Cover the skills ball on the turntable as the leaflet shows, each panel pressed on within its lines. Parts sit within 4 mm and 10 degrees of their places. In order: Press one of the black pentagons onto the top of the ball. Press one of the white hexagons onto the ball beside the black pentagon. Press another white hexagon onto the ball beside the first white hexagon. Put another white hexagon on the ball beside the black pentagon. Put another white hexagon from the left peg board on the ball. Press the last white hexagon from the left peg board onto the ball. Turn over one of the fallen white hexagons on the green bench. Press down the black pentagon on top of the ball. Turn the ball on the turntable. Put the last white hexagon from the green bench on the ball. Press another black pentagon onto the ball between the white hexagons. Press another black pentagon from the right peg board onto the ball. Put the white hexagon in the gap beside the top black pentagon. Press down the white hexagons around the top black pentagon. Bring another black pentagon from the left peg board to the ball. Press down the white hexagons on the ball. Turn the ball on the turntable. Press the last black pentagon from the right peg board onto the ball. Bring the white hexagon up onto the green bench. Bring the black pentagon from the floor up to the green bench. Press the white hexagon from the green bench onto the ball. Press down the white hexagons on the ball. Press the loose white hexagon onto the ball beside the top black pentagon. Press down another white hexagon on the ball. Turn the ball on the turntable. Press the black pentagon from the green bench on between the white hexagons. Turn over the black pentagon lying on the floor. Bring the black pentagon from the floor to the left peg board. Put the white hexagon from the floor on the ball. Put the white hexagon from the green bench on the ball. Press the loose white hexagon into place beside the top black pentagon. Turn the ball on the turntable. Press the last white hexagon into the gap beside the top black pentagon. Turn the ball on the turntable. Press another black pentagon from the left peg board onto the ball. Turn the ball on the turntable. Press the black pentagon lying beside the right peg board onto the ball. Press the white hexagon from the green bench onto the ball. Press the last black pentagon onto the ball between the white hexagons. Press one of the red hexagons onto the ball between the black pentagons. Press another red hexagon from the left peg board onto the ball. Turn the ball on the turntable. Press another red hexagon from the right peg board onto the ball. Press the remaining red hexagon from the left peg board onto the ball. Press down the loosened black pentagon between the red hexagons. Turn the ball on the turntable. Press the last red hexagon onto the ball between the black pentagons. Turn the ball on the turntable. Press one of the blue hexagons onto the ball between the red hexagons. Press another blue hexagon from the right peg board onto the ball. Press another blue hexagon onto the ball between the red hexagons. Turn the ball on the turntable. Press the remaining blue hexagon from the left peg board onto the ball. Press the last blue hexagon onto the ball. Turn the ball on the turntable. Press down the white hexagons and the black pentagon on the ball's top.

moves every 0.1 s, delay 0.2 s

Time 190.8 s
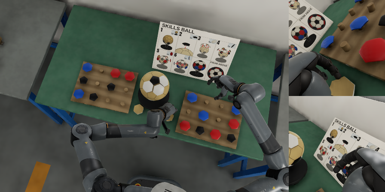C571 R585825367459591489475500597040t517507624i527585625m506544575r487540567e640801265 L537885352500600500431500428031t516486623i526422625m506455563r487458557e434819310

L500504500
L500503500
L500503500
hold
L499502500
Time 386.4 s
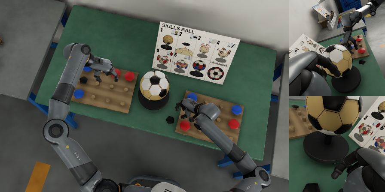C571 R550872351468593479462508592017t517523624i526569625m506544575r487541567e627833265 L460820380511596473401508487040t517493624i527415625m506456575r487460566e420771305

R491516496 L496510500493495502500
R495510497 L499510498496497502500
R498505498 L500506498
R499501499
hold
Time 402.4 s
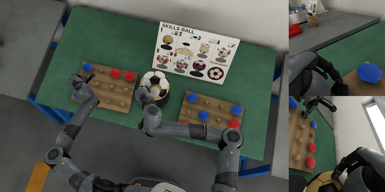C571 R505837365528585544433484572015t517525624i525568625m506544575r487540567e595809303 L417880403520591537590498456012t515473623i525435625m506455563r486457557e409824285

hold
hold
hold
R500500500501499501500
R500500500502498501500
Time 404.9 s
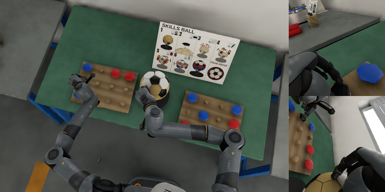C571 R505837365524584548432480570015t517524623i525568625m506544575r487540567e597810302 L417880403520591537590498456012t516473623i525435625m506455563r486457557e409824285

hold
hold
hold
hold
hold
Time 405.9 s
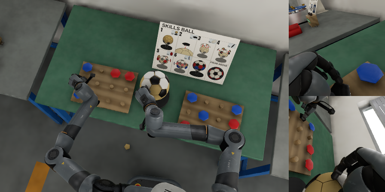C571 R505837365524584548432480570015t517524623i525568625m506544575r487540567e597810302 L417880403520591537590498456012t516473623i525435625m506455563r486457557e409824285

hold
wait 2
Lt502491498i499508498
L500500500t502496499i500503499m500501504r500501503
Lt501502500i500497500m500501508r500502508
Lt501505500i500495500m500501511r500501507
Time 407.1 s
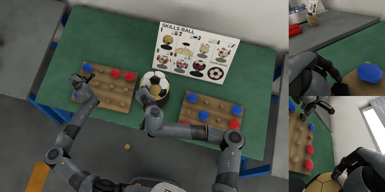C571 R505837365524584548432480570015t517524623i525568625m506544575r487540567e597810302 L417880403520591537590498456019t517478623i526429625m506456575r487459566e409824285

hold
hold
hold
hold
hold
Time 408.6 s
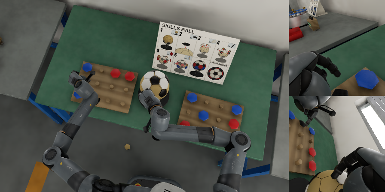C571 R510830358516591538435481574019t517522623i526571625m506544575r487540567e605810299 L419870402520591537590498455040t517492624i527415625m506456575r487460567e407820285

R564494508487502511500 L522466502500502501500e500489506
R564497510488502510500 L523467502e503490510
R564500511489503510500 L525469503500501500500e505492511
R563502512489503510500 L527471504500502500500
R563505512488502510500 L529472505501502500500
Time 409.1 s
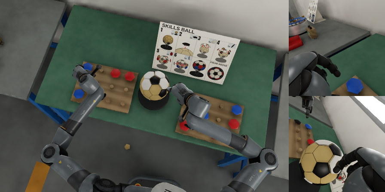C571 R543827360497599515442486580040t517507623i527585625m506544575r487540567e629807281 L429852403520591537588499453040t517493624i527415625m506456575r487460567e407815289

R562509512487502511500 L530475506501502500500
R555512511487503511500 L528482507500502500500
R546515509487503511500 L526489508500502501500
R533518506488502510500 L521497508500502501500
R520519503490502509500 L516504508500502500500
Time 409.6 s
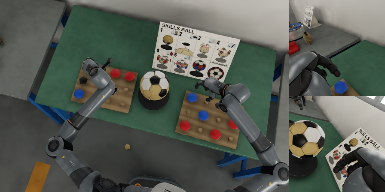C571 R576830366477597493448494585040t517507623i527585625m506544575r487540567e637805269 L445838406522590537587500450041t517493624i527415625m506456575r487460567e413813297

R508517501494501505500 L509508506
R501513499497501502500 L504507504
R499507498
hold
hold
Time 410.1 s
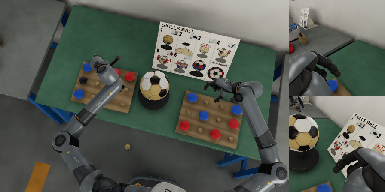C571 R586839367463591480451500587040t517507623i527585625m506544575r487540567e636809270 L453839410522591536585500448041t517493624i527415625m506456575r487460567e418815301

hold
R503499496 L499500497500502500500
R506498491 L497500492499505500500
R511497483500501500500 L494500487497509500500e484493487
R516496475 L492500482496513499500
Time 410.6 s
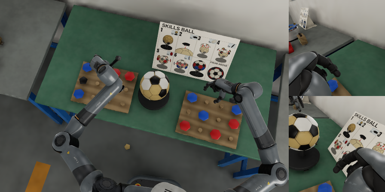C571 R586840366463591479451500587040t517507623i527585625m506544575r487540567e636809269 L453840409522591536585500447041t517493624i527415625m506456575r487460567e418815300

R522495467500501500500 L489500474495517499500
R526495460500502500500 L487501467494520499500
R529495454e516473450 L483501457493523499500
R531496451499501500500e512463448 L481502449492524499500
R529497453499501500500 L481502447492523499500
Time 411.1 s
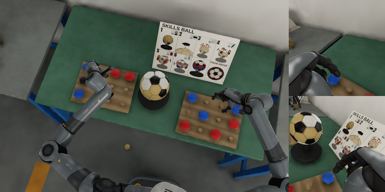C571 R596838351463591481454500589040t517507623i527585625m506544575r487540567e644804252 L448840397531593522568494426040t517493624i527415625m506456575r487460567e405810288

R526498457e497445460 L481503448493521498500
R520499467499500501500e489434476 L485504456494518499500
R513500476e478425496 L491504465495515499500e495476472
R512501480e473434504 L492505470495513499500e494509475
R513500478e480460497 L488506470495512499500e494523474
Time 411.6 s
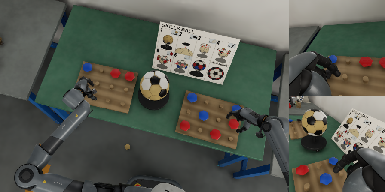C571 R610836328462591482456500590040t517507623i527585625m506544575r487540567e644776230 L438842369537593497533484407040t517493624i527415625m506456575r487460567e393787263

R515498475500501500500e491483484 L487504468495511499500e496524474
R517501470e496495477 L488503465496511500500e498523474
R518504467499501500500e496499475 L489505464496512500500
R518506467e495500475 L489507465495513499500
R519507464499501500500e494500474 L486508463494514499500
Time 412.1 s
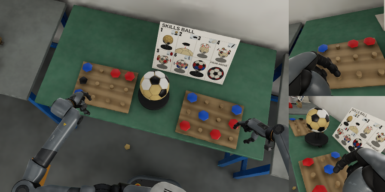C571 R618837315462591483457499590040t517507623i527585625m506544575r487540567e635756225 L432844351535592482511477403040t517493624i527415625m506456575r487460567e391796249

R521511455e491499471 L484511454493517500500
R521517449499501500500e489500471 L484514447493521499500
R519523447499502500500e489501474 L486517444492523499500
R514528453e492503479 L488519448492523499500
R506532463499501500500e497509484 L490521456492522499500
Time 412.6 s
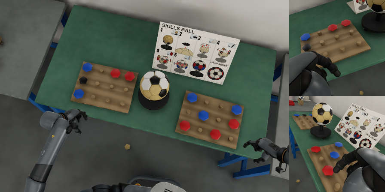C571 R629842292462591483459500591040t517507623i527585625m506544575r487540567e631756209 L425850327528589464481469407040t517493624i527415625m506456575r487460567e392806233

R500532473499501500500e500511489 L493521465493519499500
R495529482e502508495 L497520473494515499500
R494523489e503507498 L499517480496510500500
R495517494e503506499 L499513487498505500500
R496510497e502504500 L500509492
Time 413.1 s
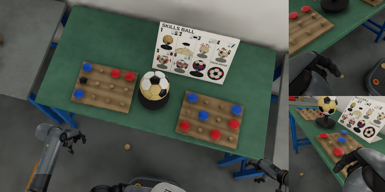C571 R631858273461591484461500592040t517507623i527585625m506544575r487540567e629760202 L421860304513584447448460424040t517493624i527415625m506456575r487460567e395809224

R498504500
hold
R500500500
L500500500
hold
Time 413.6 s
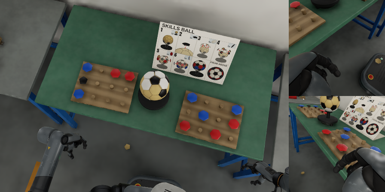C571 R629863272461591483461500592040t517507623i527585625m506544575r487540567e630762202 L421864300510583445445459428040t517493624i527415625m506456575r487460567e396809222

Re499508491
Re498515485
Re497516485
R500500499500501500500e497517487
Re496517486
R501500500e496519486
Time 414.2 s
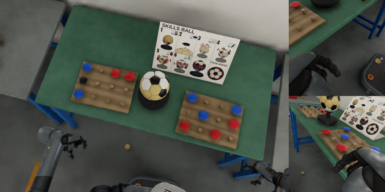C571 R629863272461591483461500592040t517507623i527585625m506544575r487540567e630766197 L421864300510583445445459427040t517493624i527415625m506456575r487460567e396809222

Re496522487
Re495520488
hold
hold
hold
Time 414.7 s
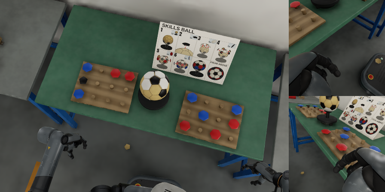C571 R630863272461591484462500593040t517507623i527585625m506544575r487540567e627777190 L421864300510583445445459427040t517493624i527415625m506456575r487460567e396809222

L500501500
R500503500e500505499 L500503500e500504501
R500509500e500510499 L500508500e500509501
R500514500e500515500 L500513500e500514501
R500518501e500518500 L500518500e499518501
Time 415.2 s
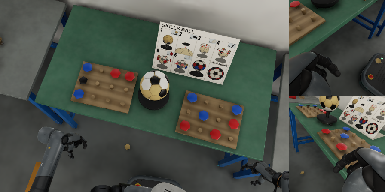C571 R629864272461591484462500592040t517507623i527585625m506544575r487540567e627778189 L421865300510583445445459428040t517493624i527415625m506456575r487460567e396810222

R500521500e500521500 L500522500e500521501
R500525500e502521502 L500526500e500522501
R500525500e502521502 L500525500e500521501
R500522500e501521501 L500521500e500521501
R500520500e500521499 L500520500e500521501
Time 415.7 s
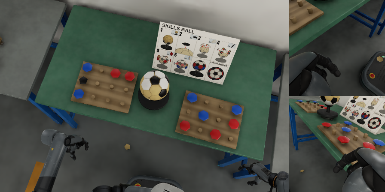C571 R629876272461591484462500592040t517507623i527585625m506544575r487540567e627788190 L421877300511583445445458428040t517493624i527415625m506456575r487460567e396820222

R500520500e500520500 L500520500e500520501
R500519500e500520500 L500519500e500520501
R500520500e500520500 L500520500e500520501
R500519500e500520500 L500519500e500520501
R500520500e500520500 L500520500e500520501
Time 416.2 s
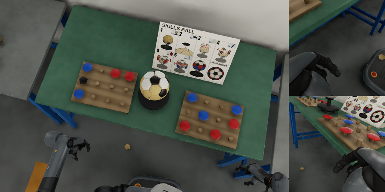C571 R629888272461591484462500592040t517507623i527585625m506544575r487540567e628800190 L421888300510583445445458428040t517493624i527415625m506456575r487460567e396831222

R500519500e500520500 L500519500e500520501
R500520500e500520500 L500520500e500520501
R500520500e500520500 L500521500e500520501
R500520500e500520500 L500521500e500520501
R500520500e500520500 L500519500e500520501
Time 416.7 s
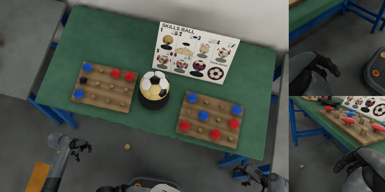C571 R629899272461591484462500593040t517507623i527585625m506544575r487540567e628811190 L421899300511583445445458428040t517493624i527415625m506456575r487460567e396842222

R500519500e500520500 L500518500e500520501
R500519500e500520500 L500519500e500520501
R500520500e500520500 L500520500e500520501
R500520500e500520500 L500520500e500520501
R500519500e499520499 L500519500e500520500
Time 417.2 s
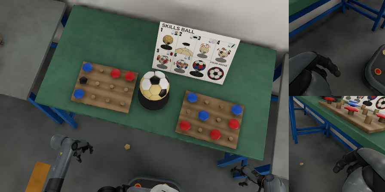C571 R629910272461591484462500592040t517507623i527585625m506544575r487540567e628822190 L421910300510583445445458428040t517493624i527415625m506456575r487460567e396853222

R500516500e498520498 L500516499e500520500
R500511499e498517497 L500511499e500517500
R500506499e499509498 L500506500e500509501
hold
hold
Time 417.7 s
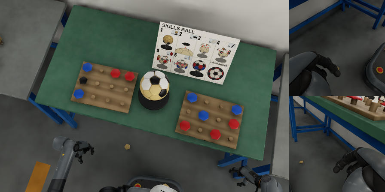C571 R629918272461591484462500593040t517507623i527585625m506544575r487540567e627832189 L421919300510583445445459427040t517493624i527415625m506456575r487460567e396864222

hold
hold
R495515501502500496500e502493504
R491530501504500491500e506485512
R489536501504500489500e509481518
R489537500505500489500e510489518
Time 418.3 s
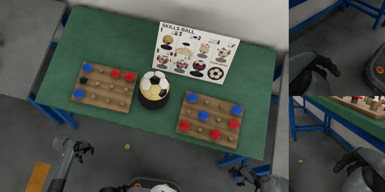C571 R629921272463592485462500593040t517507623i527585625m506544575r487540567e627832190 L421919300510583445445459427040t517493624i527415625m506456575r487460567e396864222

R489537500505500489500e510497516
R490536501505500489500
R489536501505500489500
R489536501505500489500
R489535501505500490500
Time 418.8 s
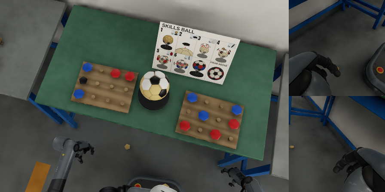C571 R624941273482598493462500592040t517507623i527585625m506544575r487540567e633827199 L421919300510583445445459427040t517493624i527415625m506456575r487460567e396864222

R492533500504500489500e518504545
R494521500e513500538
Re505500516
R500500500501500500500
hold
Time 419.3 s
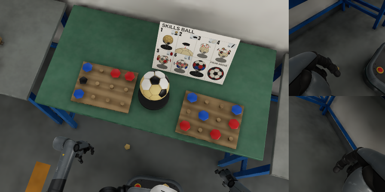C571 R619958273500600499462501592040t517507623i527585625m506544575r487540567e642828218 L421919300510583445445458427040t517493624i527415625m506456575r487460567e396864222

hold
hold
R499501500500499499500
R499502499499497499500
R498504498498494499500
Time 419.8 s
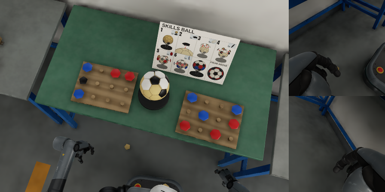C571 R619958273500600500462500592040t517507623i527585625m506544575r487540567e642829218 L421919300510583445445459427040t517493624i527415625m506456575r487460567e396864222

R497507496497490499500
R495509495496487499500
R492512495495484499500
R488515492494481499500e506509524
R484518492494479500500
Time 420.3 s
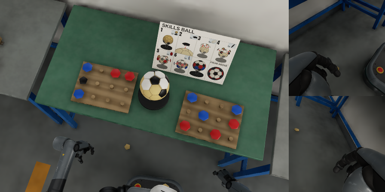C571 R618961272502600496449504586040t517507623i527585625m506544575r487540567e643829224 L421919300510583445445459427040t517493624i527415625m506456575r487460567e396864222

R479521490493477501500
R473523489494476502500
R467525487494476503500 L500500500
R461527487495476504500
R455527487497476505500e503549490 Le500499500
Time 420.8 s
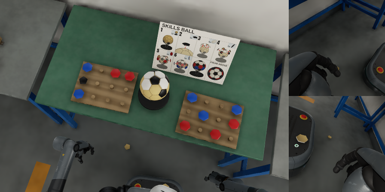C571 R607972266506599486419513557040t517507623i527585625m506544575r487540567e645837241 L421919300510583445445459427040t517493624i527415625m506456575r487460567e396865222

R450526486498478505500e504554471
R444527483500478505500e499559474
R437526486503481506500e492561483
R441519491504487506500e488552485
R446513495505491505500e486545482
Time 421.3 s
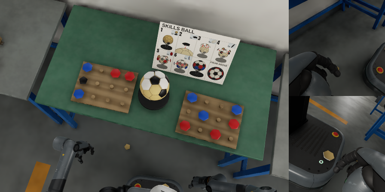C571 R582986259504598482402507517041t517507623i527585625m506544575r487540567e645861245 L421919300511583445445459427040t517493624i527415625m506456575r487460567e396864222

R449510497506495505500e483543476
R455508501506498503500e481539472
R461506503505501502500e480535470
R468504505505503501500e479529470
R475503506505504499500e480523470
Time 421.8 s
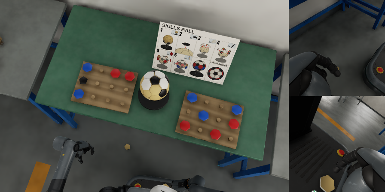C571 R552994257497600491400498502041t517507623i527585625m506544575r487540567e636887234 L421919300511583445445459427040t517493624i527415625m506456575r487460567e396864222

R482503506504505498500e481519472
R488503505503506498500e483514475
R492502504502505499500e486510479
R495501503502504499500e489507484
R498501502501503498500e492504489
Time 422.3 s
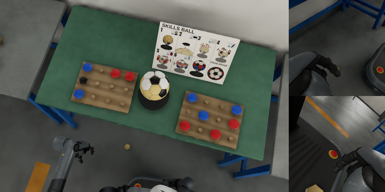C571 R540996260498600498400499510041t517507623i527585625m506544575r487540567e626899219 L421919300511583445445459427040t517493624i527415625m506456575r487460567e396864222

hold
hold
hold
hold
Rt500499500i500503500m500500502
Rt500493501i501509501m500503518
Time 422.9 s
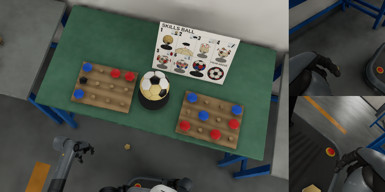C571 R539996261500600500401500514041t517507623i527585625m506544575r487540567e622901214 L421919300511583445445459427040t517493624i527415625m506456575r487460567e396864222

Rt500486500i502516500m500518538
Rt500483498i502516498m500551545
Rt501487498i501511497m500555532
Rm500539513
Rm500522500
Rt500499500
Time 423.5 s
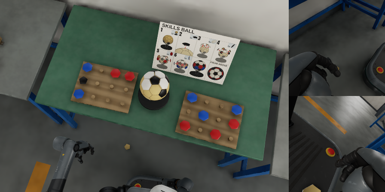C571 R538996261500600500401500514087t517490622i529601625m506585624r487540567e622901214 L421919300510583445445459427040t517493624i527415625m506456575r487460567e396864222

Rt500501501i500501500m500501499
R499503499t500507502i500495500m500492500
R498506499t500511502i499490500m500488500
R498507498t500512501i499490500m500489500
R498508498t500513500i499491499m500488500
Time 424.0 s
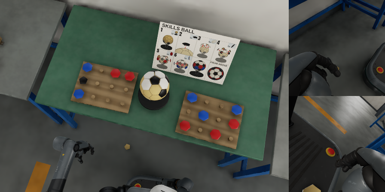C571 R538996261500600500401500514095t517489623i528600625m506602625r487540567e622901214 L421919300511583445445459427040t517493624i527415625m506456575r487460567e396864222

R498508498t499510500i499491500m500489500
R498507498t499505500i500497500m500495500
R498507498t500505500i500496500m500497500
R498508498t500501500i500500499
R498508498t500505500i500498500m500497500r500500498
